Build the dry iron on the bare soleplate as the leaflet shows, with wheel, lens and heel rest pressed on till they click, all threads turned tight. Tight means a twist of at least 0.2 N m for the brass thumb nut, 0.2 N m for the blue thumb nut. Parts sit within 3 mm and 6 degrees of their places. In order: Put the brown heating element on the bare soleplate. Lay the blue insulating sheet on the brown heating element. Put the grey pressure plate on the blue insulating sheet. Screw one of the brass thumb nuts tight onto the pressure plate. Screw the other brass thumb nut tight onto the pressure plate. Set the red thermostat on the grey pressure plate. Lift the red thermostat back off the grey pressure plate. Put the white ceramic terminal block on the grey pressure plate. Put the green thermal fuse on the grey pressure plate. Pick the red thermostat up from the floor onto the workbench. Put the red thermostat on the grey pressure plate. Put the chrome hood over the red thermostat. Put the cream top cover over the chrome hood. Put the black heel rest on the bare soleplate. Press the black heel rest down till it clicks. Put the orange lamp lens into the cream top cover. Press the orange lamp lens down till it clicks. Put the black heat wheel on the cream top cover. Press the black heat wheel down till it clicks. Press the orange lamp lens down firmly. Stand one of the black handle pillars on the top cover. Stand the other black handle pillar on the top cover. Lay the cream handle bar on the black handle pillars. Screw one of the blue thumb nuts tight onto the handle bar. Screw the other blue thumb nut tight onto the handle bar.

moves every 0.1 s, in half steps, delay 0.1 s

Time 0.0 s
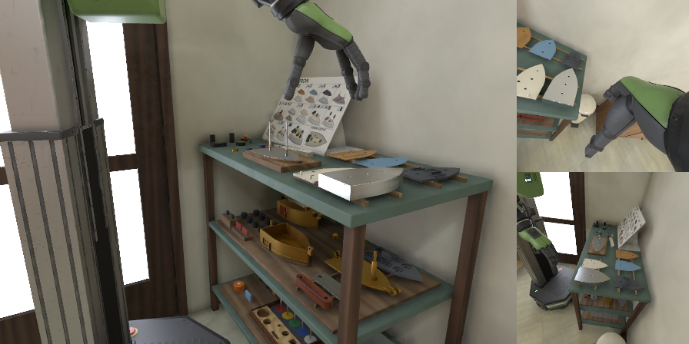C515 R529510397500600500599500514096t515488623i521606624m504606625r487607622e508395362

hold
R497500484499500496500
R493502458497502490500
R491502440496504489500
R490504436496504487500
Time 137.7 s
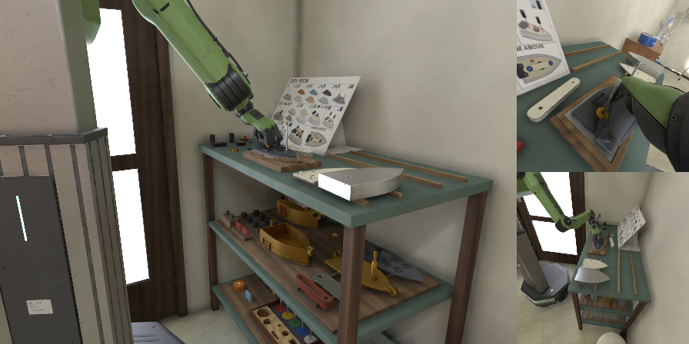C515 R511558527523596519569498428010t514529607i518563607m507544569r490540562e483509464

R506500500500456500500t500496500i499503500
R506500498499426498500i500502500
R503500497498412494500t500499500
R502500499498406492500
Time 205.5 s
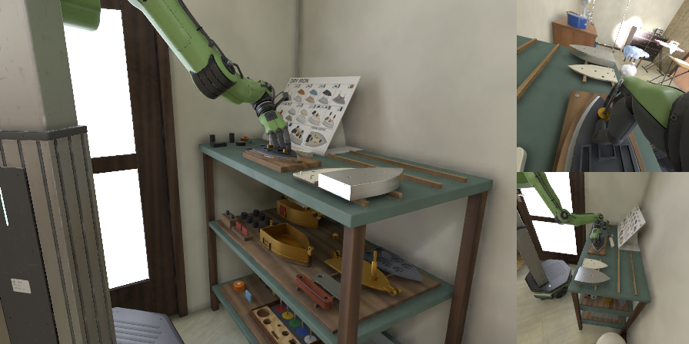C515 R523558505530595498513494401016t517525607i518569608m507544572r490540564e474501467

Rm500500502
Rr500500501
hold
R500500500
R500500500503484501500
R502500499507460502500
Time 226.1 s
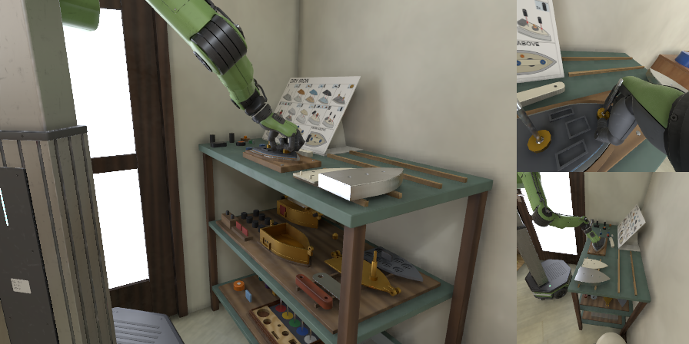C515 R523559505516595525587498451009t516529607i518563607m507544568r490541561e478494438

R501500504498616501500
R501500504495604497500t501504498i500497499
R502500506491580499500t501500500i500500499m500500502r500499501
Rt500498500i500501500m500500502
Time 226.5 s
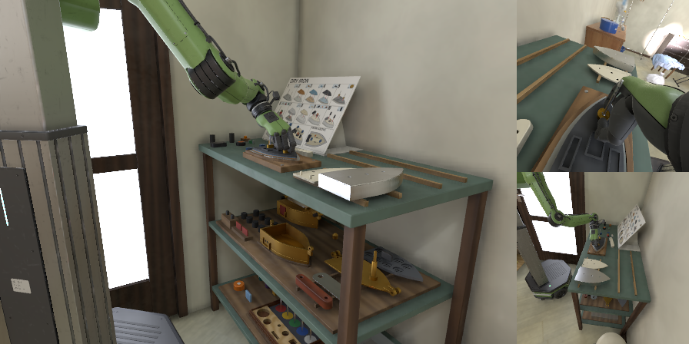C515 R523559505529596505528497404009t515529607i518564607m507544566r490542559e474501463

R502500499503490501500t500496500i500502499
R501500496507444502500i500502500
R503500495507410502500t500497500i500502500
R503500497503392501500
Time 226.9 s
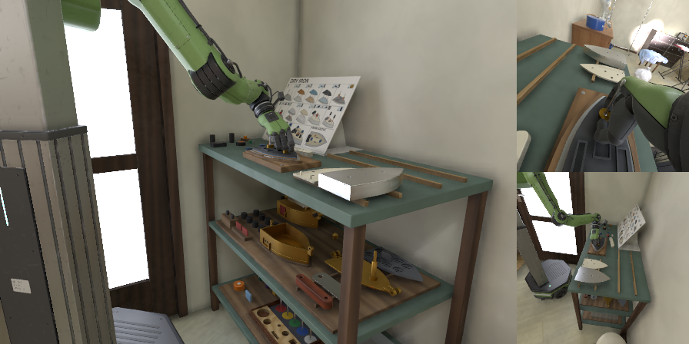C515 R524559505527596511544498410014t516526607i518566606m507544568r490541560e476500451

R502500499499388498500m500500502r500500502
R502502499499388496500
R503502501499386496500
R501500502501388497500m500500501r500500501
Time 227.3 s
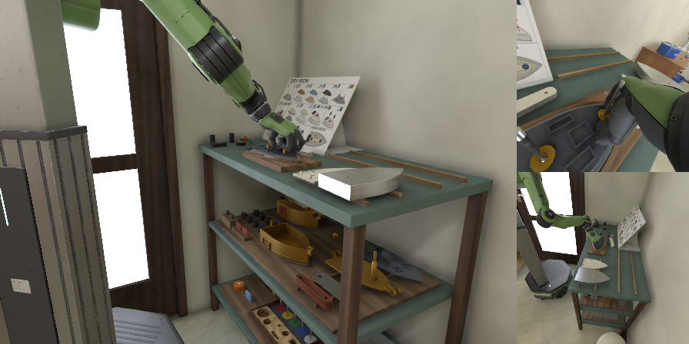C515 R524559505513596526593497462016t516525607i518567607m507544569r490540561e481490433

R501500502500394500500
R503500501500404500500t502505500i500496501m500500505r500500504
R505500503502422499500
R503498501502454499500
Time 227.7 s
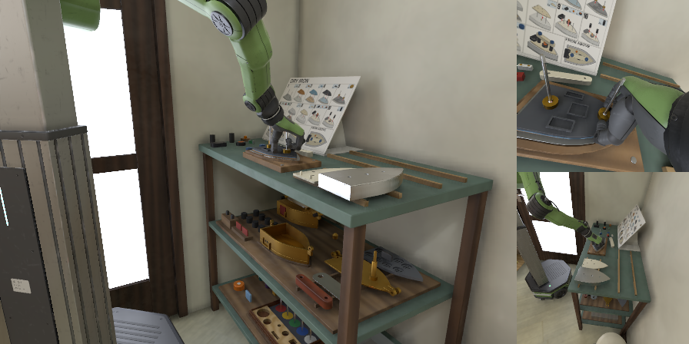C515 R523559506490596527589496545013t517527607i518565607m507544572r490540564e495467425

R500498500500504500500t500499499i499500500
R500500500501548502500t499503498i500497498m500500498r500500499
R500500500500580500500t500506497i501494497m500500497r500500497
R497498499502598499500t500507497i501493497m500500497
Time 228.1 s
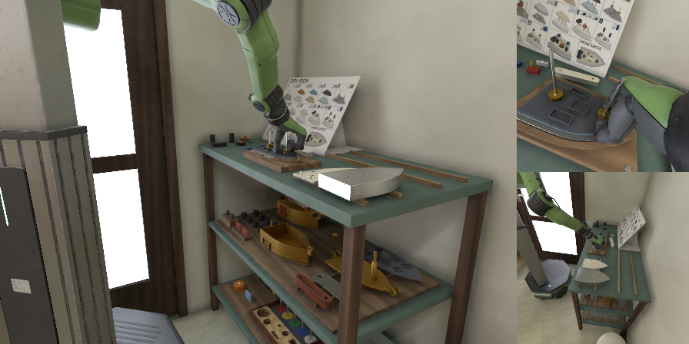C515 R523559506493596529594496535011t517527606i518563607m507544573r490541565e491472425

R498498501501608502500t501508497i501493498m500500497r500500497
R499500503501612504500t501508497m500500497r500500497
R499500503502614506500t502509497m500500497
R499500503501614504500m500500497r500501497
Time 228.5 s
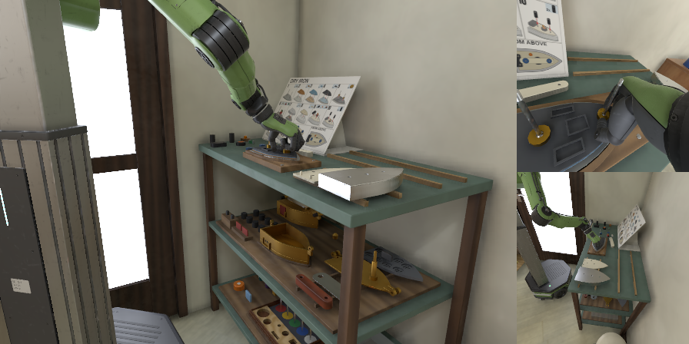C515 R523559505514595527591498458010t516529607i518562608m507544569r490541561e479493436

R501500502499614503500t502508496m500500497r500501497
R499500504496608499500t502505497i501495498r500500499
R499500504493588498500t500501499i500499499m500500501r500499501
R501500504493562498500t500499500i500501500m500500502r500499502
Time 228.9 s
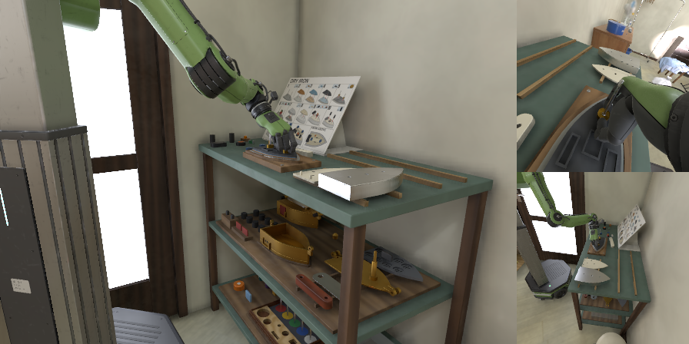C515 R523559505528596507533497406009t517529607i518563608m507544566r490541558e474502461

R503500501496534499500t500497501i500502500
Rt500495501i500503500
R500500500500502500500t500495501
Rt499495500i499502499
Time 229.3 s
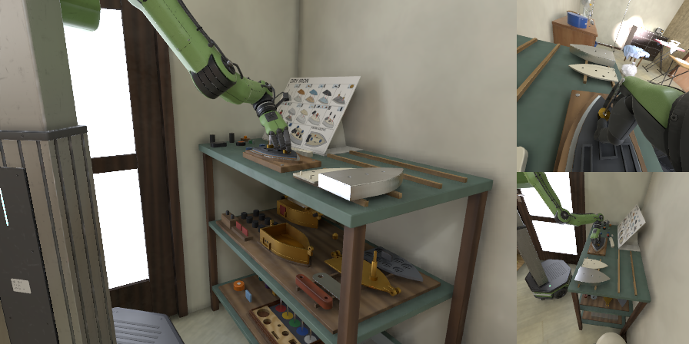C515 R523558505530595498512495401013t516527607i518566608m507544568r490540560e474501467

R501502497500494500500i500501500
R501502497503474501500t499497500
R503502495507448502500t499497501
R504502492507418502500
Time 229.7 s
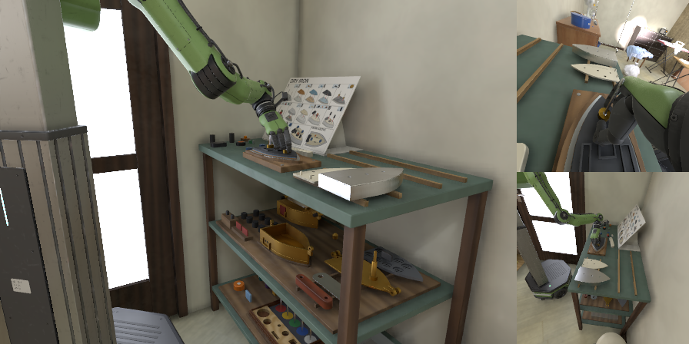C515 R524559506529596504524497403017t516524606i517567608m507544568r490540560e475501460

R502502493503396503500
R501500496500386500500t498499501
R502500499499386496500
R503500501498384494500t499500500i499501499m500500501
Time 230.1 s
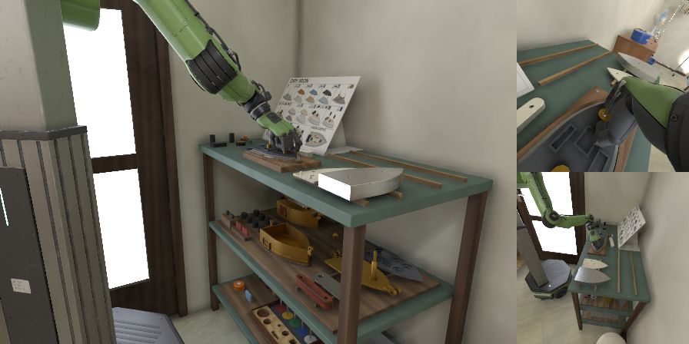C515 R524559505519596522577499437018t516522607i518567608m507544568r490540560e478496441

R503500501499386496500t501503499m500500503r500500503
R500500500499390498500i500501500
R501500502500394500500t502504499i500497500m499500505r500500505
R501500504500412500500t502505500i501496501
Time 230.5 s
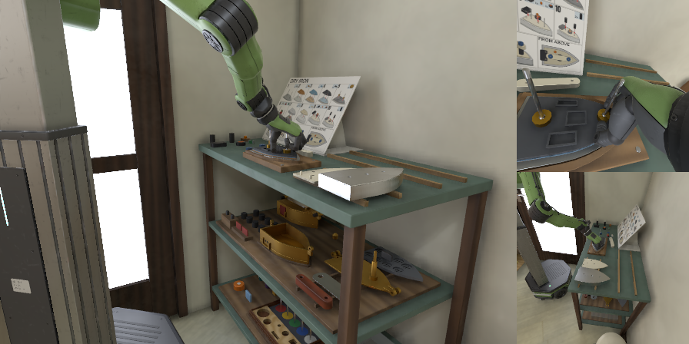C515 R524559506497596529597496523017t516524607i517568607m507544571r490540563e492471425

R501500502502436499500i501495500
R500500500502482499500t500500499i500500499m500500501
R499500498501530502500t500502498i500498498m500500499r500500499
R497500499501570502500t500505498i501496498m501500497r500500497
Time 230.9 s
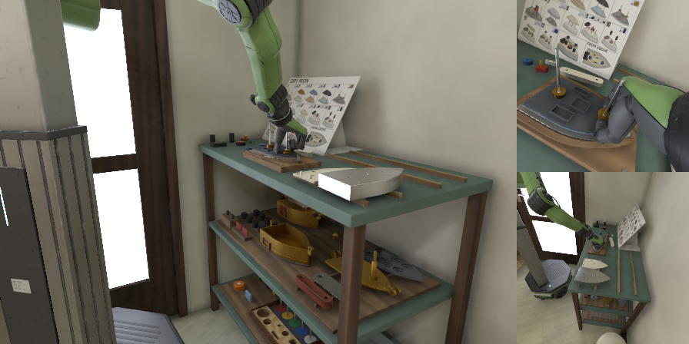C515 R523559506488596527586496551013t518526607i518565607m506544574r490540566e494467425

R497498499500592500500t500507498i501494498
R497498499500604500500m500500497r500500497
R498500501501610502500t501508497i500494498m500500497r500500497
R499500503499612504500m500500497
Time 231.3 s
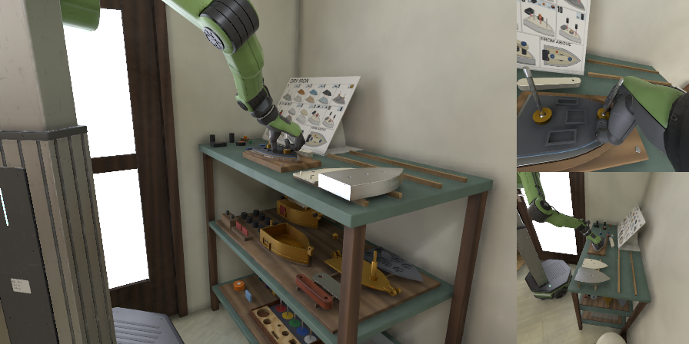C515 R524559505505595530600496496010t516528606i518562606m507544571r490540563e487480427

R499500503502614506500t502508497m500500497r500501497
R499500503501614504500m500500497r500501497
R499502504498614501500i501494498
R499502504493598498500t501503498i501497499m500500499r500499500
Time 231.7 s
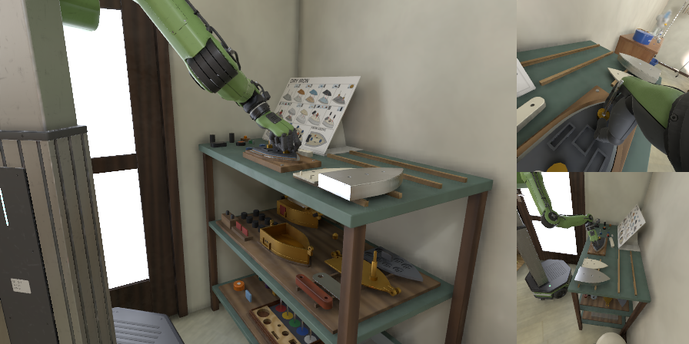C515 R523559505525596516556499417009t516529607i518563607m506544567r490541558e475500453

R501500504491574499500t500499500i500500499m500500502r500499502
R501500502496528499500t500497500i500501499
R502502499504478501500t500496500i499502499
R503502495507434502500t500496501i500502500
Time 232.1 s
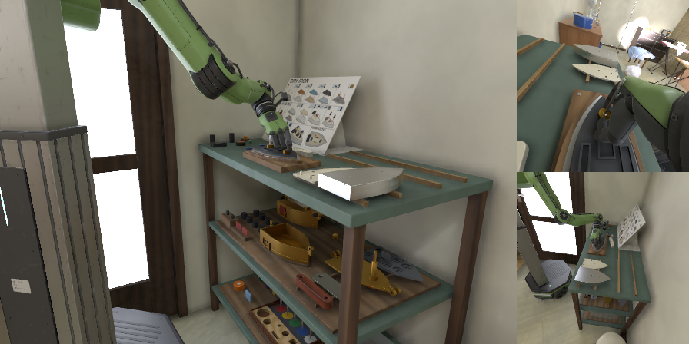C515 R524559505529596502521496402011t516528606i518565607m506544568r490540560e474501462

R502500493505404503500
R501500496503390501500t499497500i500501500
R502500499499386498500t499498500
R503500501499386496500
